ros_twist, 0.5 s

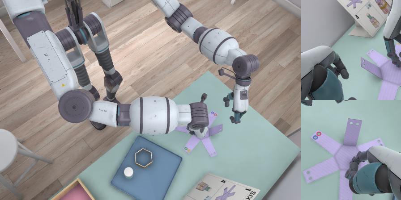R 687 69 857, -57 -2 -82, 79 25 -56, 0, tips 44 96 117, 40 134 150, 7 50 80. L 783 257 896, -4 -5 -100, -85 52 1, 29, tips 24 -24 133, 24 -92 135, 9 -54 93. Base. Camera 853 -400 1932, -31 35 -88, 68 73 6

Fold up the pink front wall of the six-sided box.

right_twist: {linear: {x: 0.000, y: -0.001, z: 0.000}, angular: {x: 0.00, y: 0.00, z: 0.01}}
right_gripper: {position: 0.000}
right_thumb: {thumb_x: 0.000, thumb_y: 0.000, thumb_z: 0.000}
right_index: {index_x: 0.000, index_y: 0.002, index_z: -0.001}
right_middle: {middle_x: 0.000, middle_y: 0.000, middle_z: 0.000}
left_twist: {linear: {x: -0.050, y: 0.024, z: -0.109}, angular: {x: 0.27, y: -0.24, z: 0.53}}
left_gripper: {position: 0.029}
left_thumb: {thumb_x: 0.000, thumb_y: 0.000, thumb_z: 0.000}
left_index: {index_x: 0.000, index_y: 0.000, index_z: 0.000}
left_middle: {middle_x: 0.000, middle_y: 0.000, middle_z: 0.000}
cmd_vel: {linear: {x: 0.000, y: 0.000}, angular: {z: 0.000}}
